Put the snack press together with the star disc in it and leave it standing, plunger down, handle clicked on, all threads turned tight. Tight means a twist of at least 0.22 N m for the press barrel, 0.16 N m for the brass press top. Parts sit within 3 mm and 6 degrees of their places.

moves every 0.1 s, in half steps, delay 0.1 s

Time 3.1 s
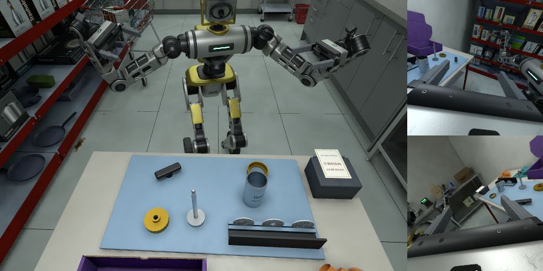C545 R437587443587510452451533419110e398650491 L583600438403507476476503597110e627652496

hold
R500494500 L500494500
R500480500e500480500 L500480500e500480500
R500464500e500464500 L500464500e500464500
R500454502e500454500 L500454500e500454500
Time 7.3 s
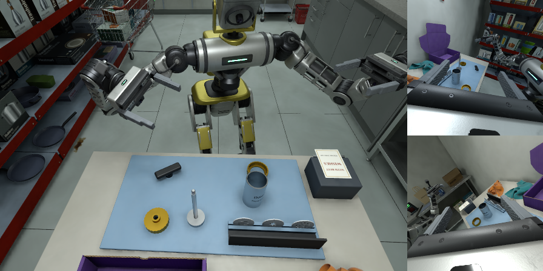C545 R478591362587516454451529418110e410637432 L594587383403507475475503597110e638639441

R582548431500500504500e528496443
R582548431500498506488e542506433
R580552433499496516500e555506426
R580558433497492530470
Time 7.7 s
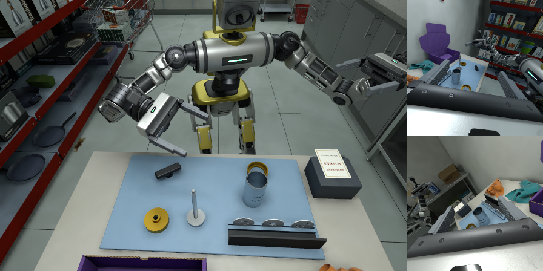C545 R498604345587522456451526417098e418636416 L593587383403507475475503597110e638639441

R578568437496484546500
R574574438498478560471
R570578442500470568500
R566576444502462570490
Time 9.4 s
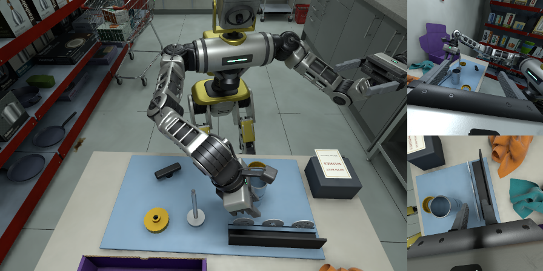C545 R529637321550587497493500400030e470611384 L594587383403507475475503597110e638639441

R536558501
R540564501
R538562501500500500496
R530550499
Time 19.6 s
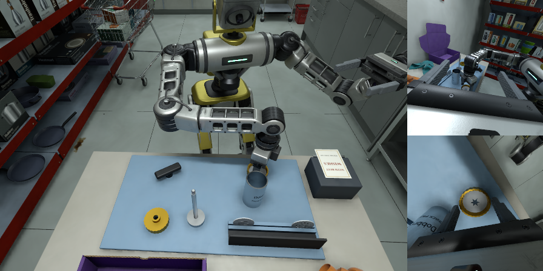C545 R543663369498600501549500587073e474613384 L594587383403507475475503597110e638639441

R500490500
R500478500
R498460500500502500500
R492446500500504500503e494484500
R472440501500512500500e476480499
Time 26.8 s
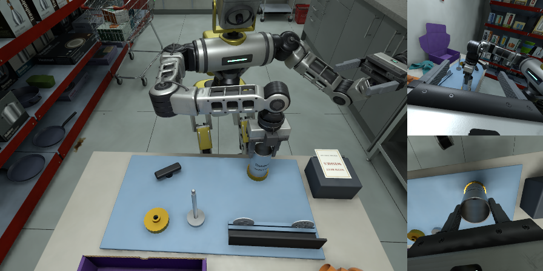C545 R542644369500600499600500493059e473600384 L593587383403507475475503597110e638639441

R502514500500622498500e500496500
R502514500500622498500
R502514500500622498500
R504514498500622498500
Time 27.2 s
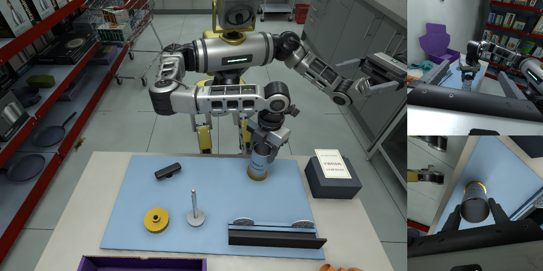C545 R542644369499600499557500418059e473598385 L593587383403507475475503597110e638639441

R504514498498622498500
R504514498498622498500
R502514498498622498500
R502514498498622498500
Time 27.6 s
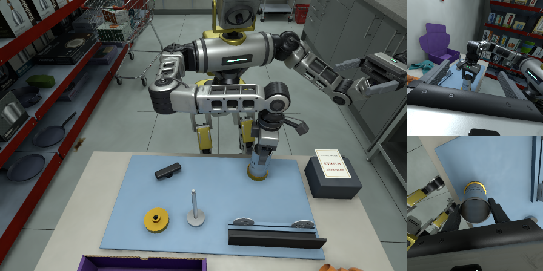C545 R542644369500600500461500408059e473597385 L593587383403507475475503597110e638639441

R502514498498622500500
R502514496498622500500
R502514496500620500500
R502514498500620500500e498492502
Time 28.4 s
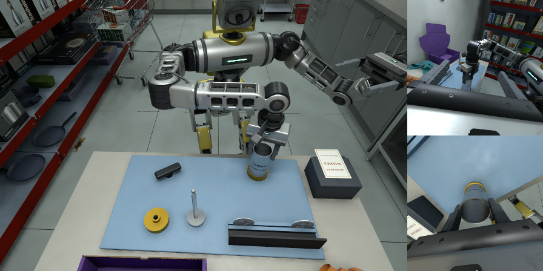C545 R543644369500600499413500548059e473594385 L593587383403507475475503597110e638639441

R500508498500596498500
R500504498500566500510
R500502498500534500500
R500502498500512498500
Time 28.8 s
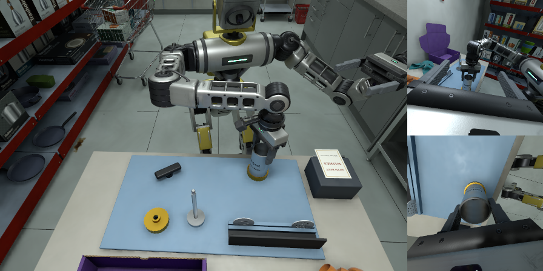C545 R543644369499600500464500593064e473592386 L594587383403507475475503597110e638639441

hold
R500500500498492500500
R502500500498452500500
R502500500500406500500
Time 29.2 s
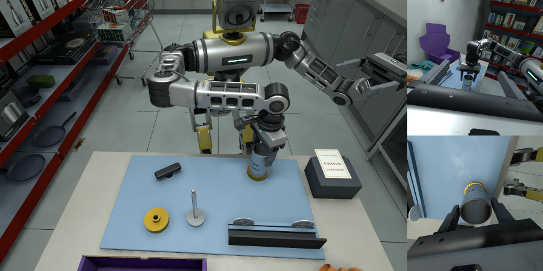C545 R543644369500600499467501594069e472592385 L594587383403507475475503597110e638639441

R500500500502384502500
R498500500500380502500
R500500500500380500500
R500500500500380500500
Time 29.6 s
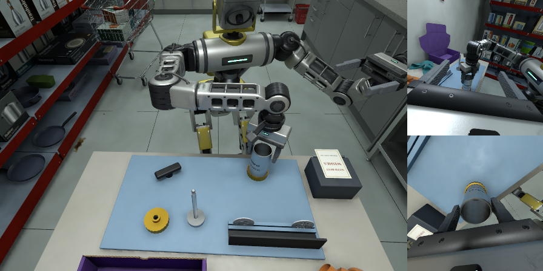C545 R543644369500600499406500534069e473595385 L594587383403507475475503597110e638639441

R500500500500380500500
R500500500500380500500
R500502500500380502500
R500500500500380502500
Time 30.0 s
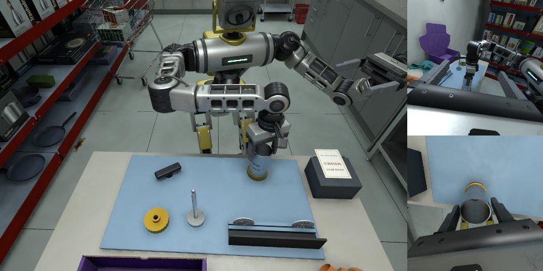C545 R543644369500600499409500457069e472597385 L594587383403507475475503597110e638639441

R500500500500380500500
R500500500500380500500
R500500500500380500500
R502500500500380500500
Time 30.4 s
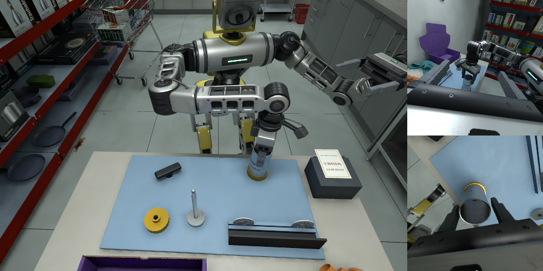C545 R543644369500600499487499401069e473599384 L594587383403507475475503597110e638639441

R500500500500380502500
R500500500500380502500
R500500500500380502500
R500502500500380500500
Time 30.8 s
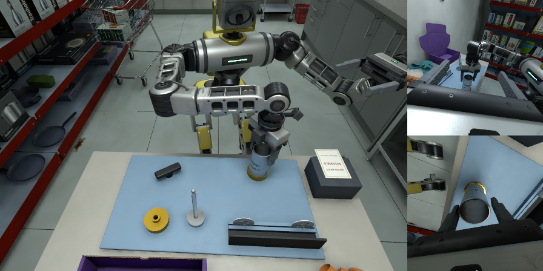C545 R543644369500600499561499421069e473599384 L594587383403507475475503597110e638639441

R500502500502380500500
R500500500502380502500
R500500500500380502500
R500500500500380500500
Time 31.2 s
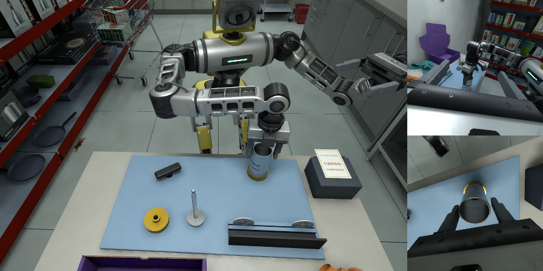C545 R543644369500600500600500498069e473601384 L594587383403507475475503597110e638639441

R500500500500380500500
R500500500500388500460
R500500500500430500460
R500500500500474500460
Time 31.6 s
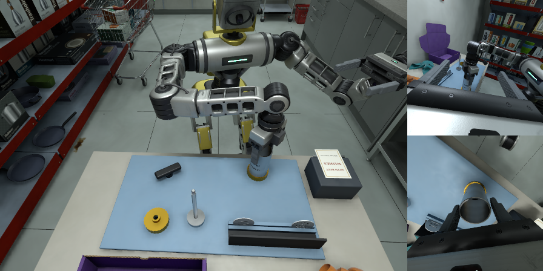C545 R543644369500600499561500579059e473602384 L594587383403507475475503597110e638639441

R500500500500496502490
R500500500500500502490
R500500500500500500490
hold
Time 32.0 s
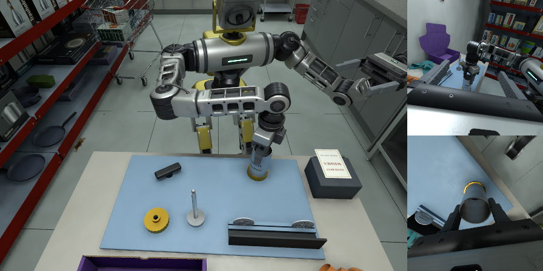C545 R543644369500600499557501582059e473602384 L594587383403507475475503597110e638639441

hold
hold
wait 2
R500506500500526500500
R500510500500554500500e500496500
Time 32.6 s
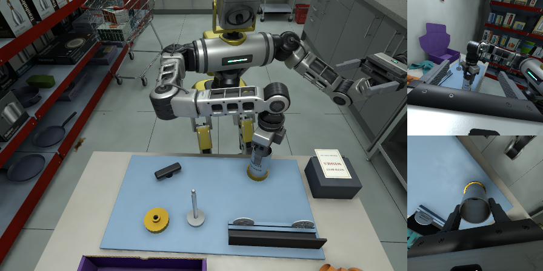C545 R543644369500600499563500578059e473602384 L594587383403507475475503597110e638639441

R500512500500584500500
R500512500500608500500
R500512500500620500500
R500512500500622500500
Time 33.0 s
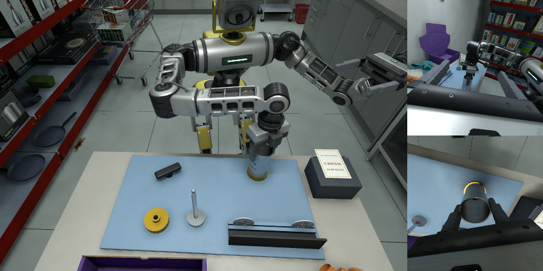C545 R542644368500600499599500516059e473600384 L593587383403507475475503597110e638639441

R502512500500622500500
R502512500500622500500
R502512500498622498500
R502512500498622498500
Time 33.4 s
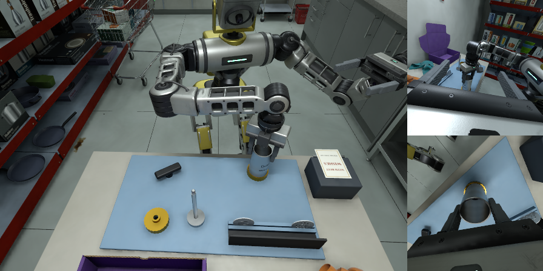C545 R542645369499600499574500433059e473600384 L593587383403507475475503597110e638639441

R504512500500622498500
R504512500498622498500
R504512498498622498500
R504512498498622498500
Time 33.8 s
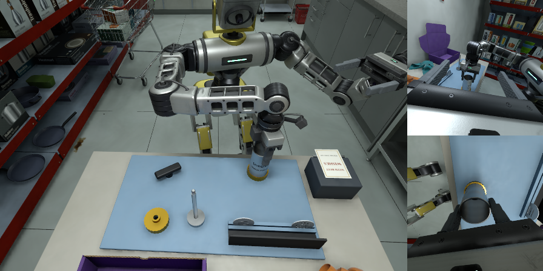C545 R542645369499600500494500400059e473599384 L593587383403507475475503597110e638639441

R504512498498622498500
R502512498498622500500
R502512498498622500500e496490502
R502512498498622500500
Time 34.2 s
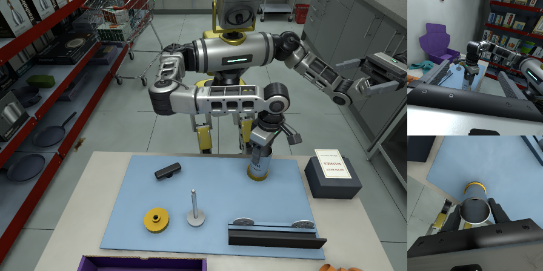C545 R542645369500600500418500443059e473597385 L593587383403507475475503597110e638639441

R502512496500622500500
R502512496500622500500
R500512498498622500500
R500512498498622500500
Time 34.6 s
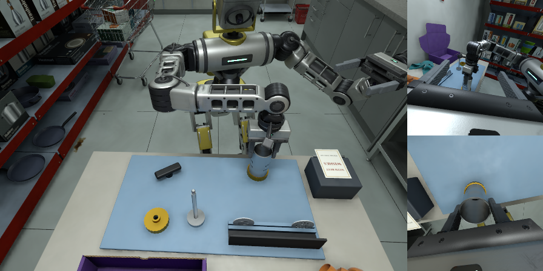C545 R543645369500600499404500528059e473596385 L594587383403507475475503597110e638639441

R500512496500622498500
R500510496500618498500
R500506496500594500500
R500500498500566500510
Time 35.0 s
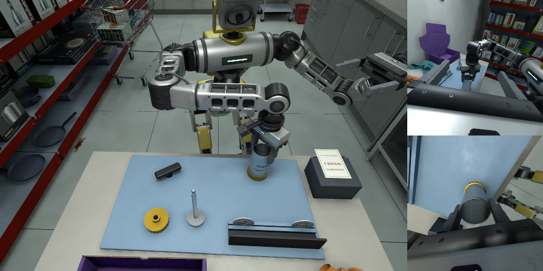C545 R543645369499600500449500586059e473595385 L594587383403507475475503597110e638639441

R500500498498536498500
hold
R500500500500502500500
R500498500500492500500
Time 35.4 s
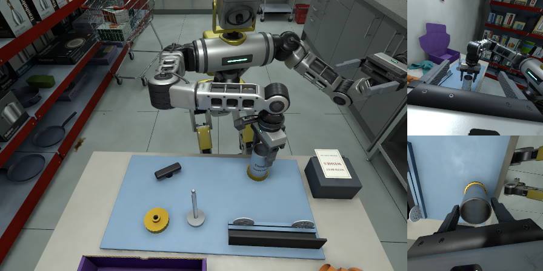C545 R543645369500600499469501595069e472594385 L594587383403507475475503597110e638639441

R500500500500450500500
R500500500500406500500
R500500500500384502500
R500500500500380502500
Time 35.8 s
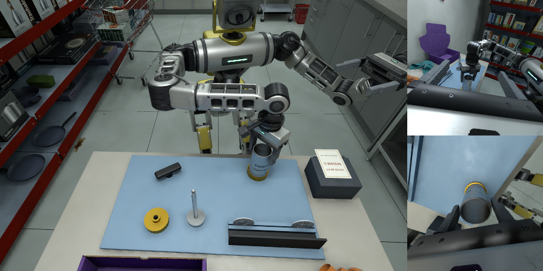C545 R543645369500600499422500563069e472595385 L594587383403507475475503597110e638639441

R500500500500380500500
R500500500500380500500
R500502500500380502500
R500502500500380502500
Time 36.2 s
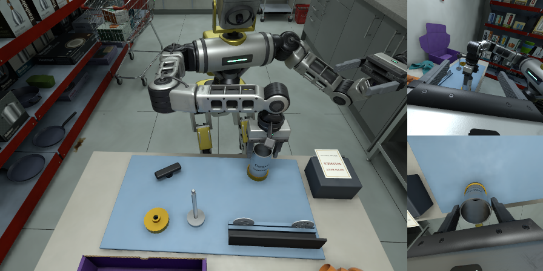C545 R543645369500600499400500490069e472597385 L594587383403507475475503597110e638639441

R500500500500380500500
R500500500500380500500
R500500500500380502500
R500500500500380502500
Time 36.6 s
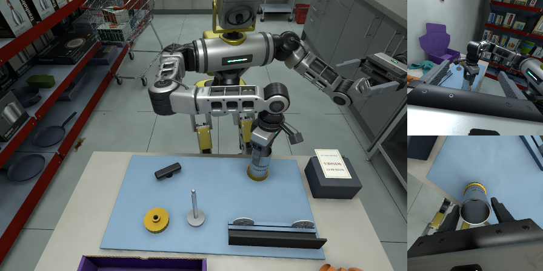C545 R543645369500600499455499411069e473599384 L594587383403507475475503597110e638639441

R500500500502380500500
R500500500502380500500
R500500500500380502500
R500500500500380502500
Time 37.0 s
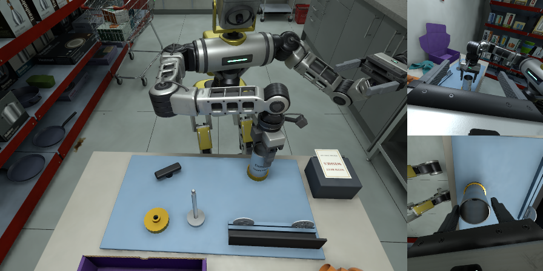C545 R543645369500600499541500409069e473600384 L594587383403507475475503597110e638639441

R500500500500380500500
R500500500500380500500
R500500500500380500500
R500500500500380502500
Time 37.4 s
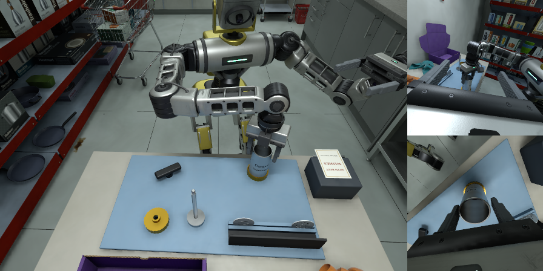C545 R543645369500600499597500475069e473601384 L594587383403507475475503597110e638639441

R500500500500380502500
R500500500502380502500
R500500500502380500500
R500500500500388500460
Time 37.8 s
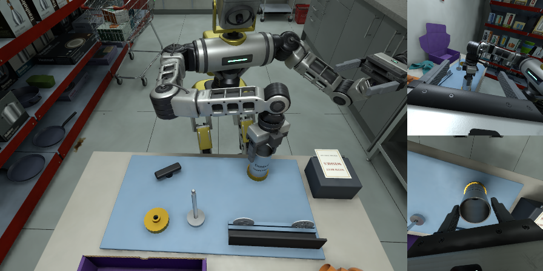C545 R543645369499600500586501551069e473601384 L594587383403507475475503597110e638639441

R500500500500430500460
R500502500500474500460
R502502500500496500490
R502502500500500500490
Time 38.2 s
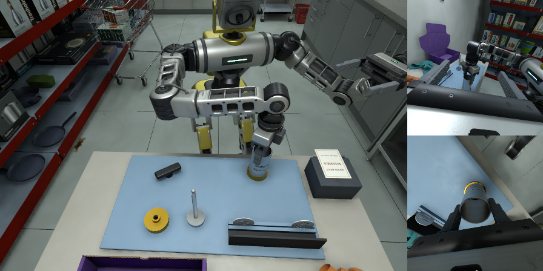C545 R542645369500600499557501582059e473602384 L593587383403507475475503597110e638639441

R500502500500500500490
hold
hold
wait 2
R502506500500526500500
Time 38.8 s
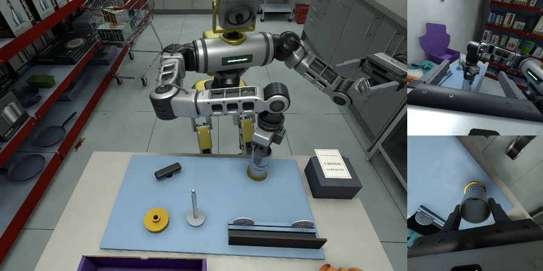C545 R542645369500600499557501582059e473602384 L594587383403507475475503597110e638639441

R502512500500556500500
R502514500500584498500
R502514500500608498500
R502514500500620500500e500498500
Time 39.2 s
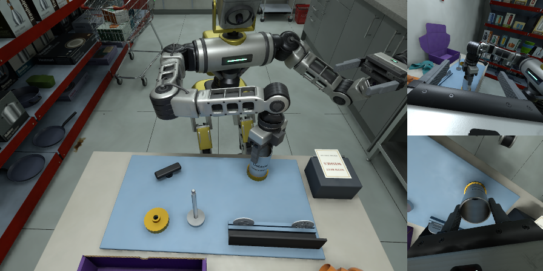C545 R542645369500600499588501547059e473602384 L593587383403507475475503597110e638639441

R502512500500622500500e500498500
R502512500500620498500e500496500
R502512500500620498500e500498500
R502512500500622498500
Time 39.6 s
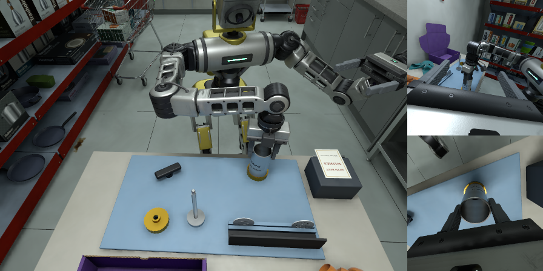C545 R542645369499600499592500461059e473600384 L593587383403507475475503597110e638639441

R504512500500622498500
R504512500498622498500
R504512498498622498500
R504512498498622498500
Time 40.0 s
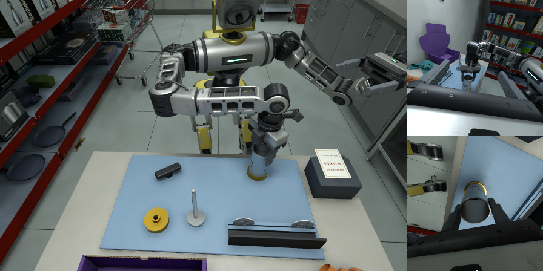C545 R542645369499600500527500404059e473599384 L593587383403507475475503597110e638639441

R504512498498622498500
R504512498498622498500
R502512498498622500500
R502512498498622500500
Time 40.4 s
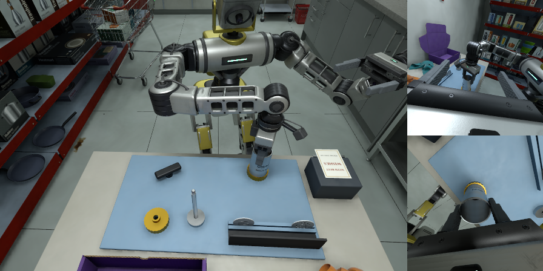C545 R542645369500600500442500419059e473599384 L593587383403507475475503597110e638639441

R502512498498622500500
R502512498500622500500
R502512496500622500500
R502512498500622500500
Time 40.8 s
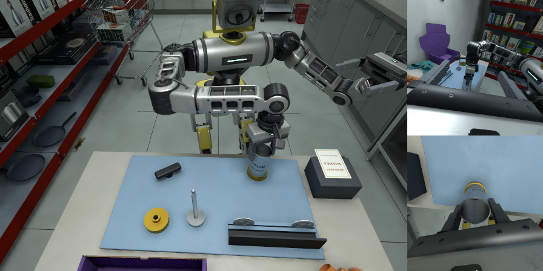C545 R542645369500600500401500484059e473598385 L593587383403507475475503597110e638639441

R502512498498622500500
R500512498498622498500
R500510496500618498500
R502506496500594500500
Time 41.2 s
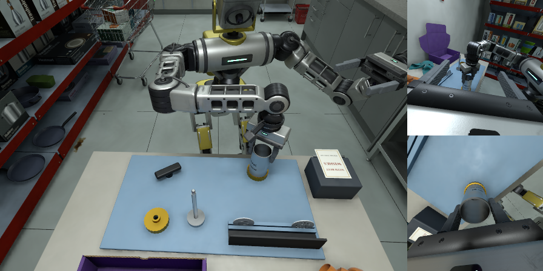C545 R543645369500600499433500574059e473596385 L594587383403507475475503597110e638639441

R500502498500566498510
R500500498498536498500
hold
R500498500500502500500
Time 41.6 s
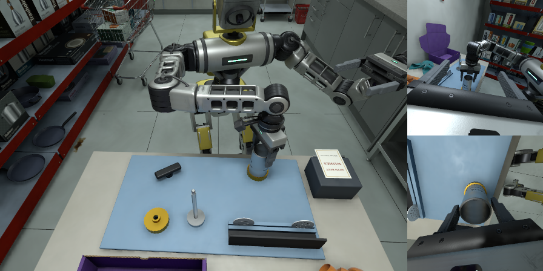C545 R543645369500600499469501595069e472596385 L594587383403507475475503597110e638639441

R500500500500492500500
R500500500500454500500
R500500500500410500500
R500500500500390502500
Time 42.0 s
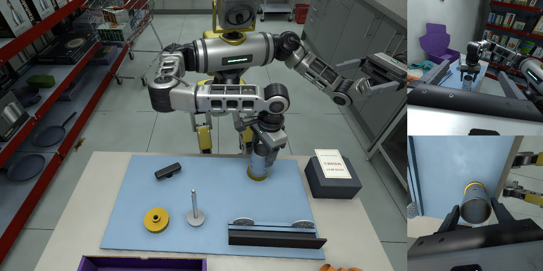C545 R543645369500600499456501590069e472596385 L594587383403507475475503597110e638639441

R500500500500386502500
R500500500500386500500
R500500500500386500500
R500500500500384502500
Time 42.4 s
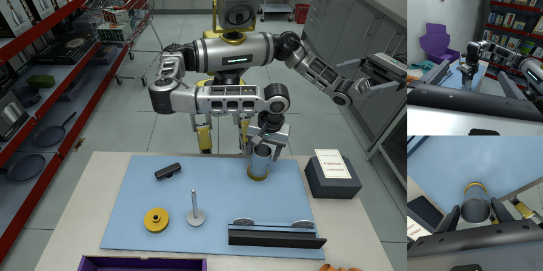C545 R543645369500600499402500517069e472598385 L594587383403507475475503597110e638639441

R500502500500384502500
R500502500500386500500
R500500500500386500500
R500498500500386500500
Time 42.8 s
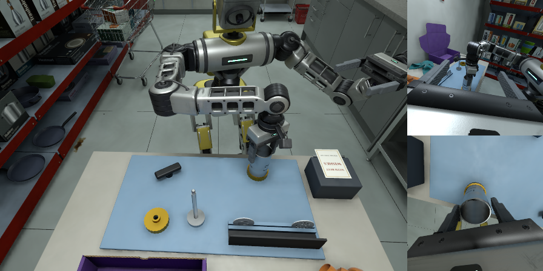C545 R543645369500600499422499437069e473599384 L594587383403507475475503597110e638639441

R500500500500384502500
R500502500500384502500
R502500500502386502500
R500500500502386500500
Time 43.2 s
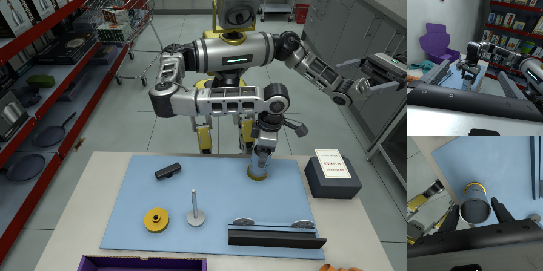C545 R543645369500600499497499400069e473600384 L594587383403507475475503597110e638639441

R500500500500386500500
R500500500500386500500
R500500500500384500500
R500500500500384500500
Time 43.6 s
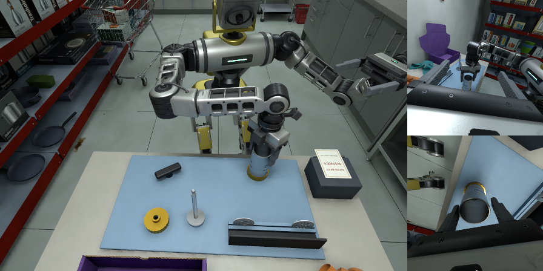C545 R543645369500600499573500432069e473601384 L594587383403507475475503597110e638639441

R500500500500386502500
R500500500500386502500
R500500500500394500460
R500500500500432500460
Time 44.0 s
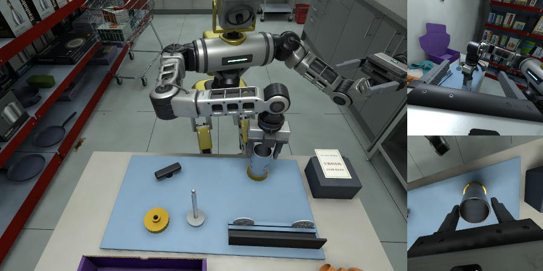C545 R543645369500600499600500510064e473602384 L594587383403507475475503597110e638639441

R500500500500474500490
R500500500500496502490
R500500500500502500490
hold
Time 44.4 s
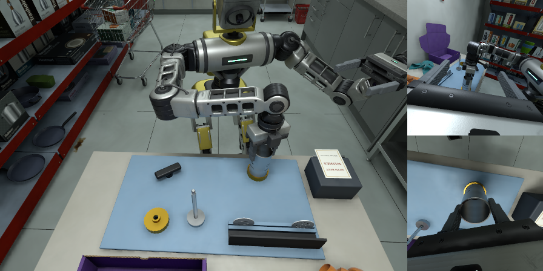C545 R543645368500600499595500530058e473602384 L594587383403507475475503597110e638639441

hold
hold
R500504500500520502500
R500508500500558500500
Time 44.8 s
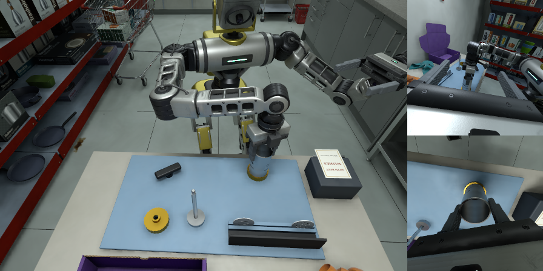C545 R543645369500600499596500527058e473602384 L594587383403507475475503597110e638639441

R500514500500586500500
R500516500500596500500
R502518500500598500500
R502518500500598500500
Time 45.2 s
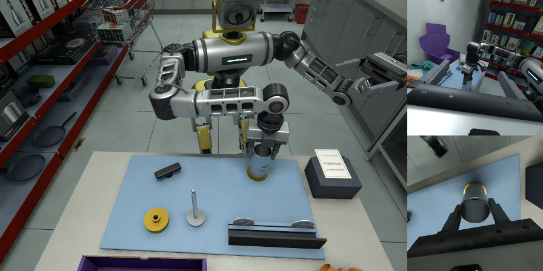C545 R542645368500600499594500467058e473602384 L593587383403507475475503597110e638639441

R502518500500596500500
R502518500500596500500
R502518500500598500500
R502520500500598498500
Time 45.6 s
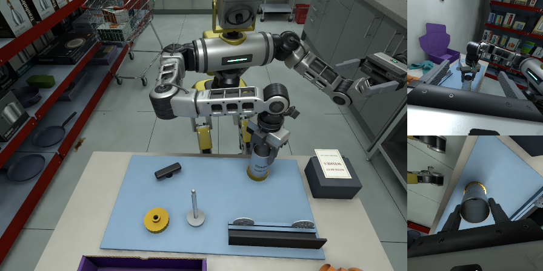C545 R542645369500600499557500418058e473602384 L593587383403507475475503597110e638639441

R502520500500596498500
R502518500500596500500
R502518500500598500500
R502518498500598500500
